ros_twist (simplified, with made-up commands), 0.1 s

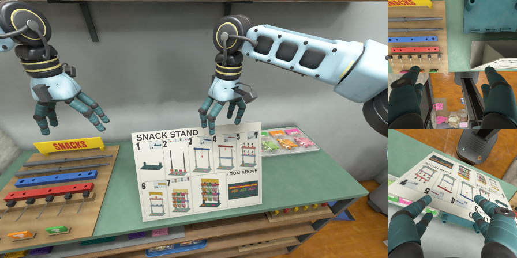R 504 -132 305, -2 1 -100, -42 91 2, 76, tips 19 -45 131, 19 47 131, -19 47 131, -19 -47 131. L 508 258 327, 0 0 -100, 0 -100 0, 112, tips 19 66 131, 19 -66 131, -19 -66 131, -19 66 131. Base. Head -7 38. Camera 140 -9 575, 78 -9 -62, -11 -99 0

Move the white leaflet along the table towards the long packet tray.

right_twist: {linear: {x: 0.021, y: 0.059, z: -0.003}, angular: {x: 0.03, y: 0.01, z: 1.04}}
right_gripper: {position: 0.056}
right_thumb: {thumb_x: 0.000, thumb_y: 0.036, thumb_z: 0.002}
right_index: {index_x: 0.000, index_y: -0.024, index_z: 0.002}
right_middle: {middle_x: 0.000, middle_y: -0.024, middle_z: 0.002}
right_ring: {ring_x: 0.000, ring_y: 0.024, ring_z: 0.002}
left_twist: {linear: {x: 0.000, y: 0.000, z: 0.000}, angular: {x: 0.00, y: 0.00, z: 0.00}}
left_gripper: {position: 0.112}
left_thumb: {thumb_x: 0.000, thumb_y: 0.000, thumb_z: 0.000}
left_index: {index_x: 0.000, index_y: 0.000, index_z: 0.000}
left_middle: {middle_x: 0.000, middle_y: 0.000, middle_z: 0.000}
left_ring: {ring_x: 0.000, ring_y: 0.000, ring_z: 0.000}
cmd_vel: {linear: {x: 0.000, y: 0.000}, angular: {z: 0.00}}
head: {pan: 0.00, tilt: 0.00}
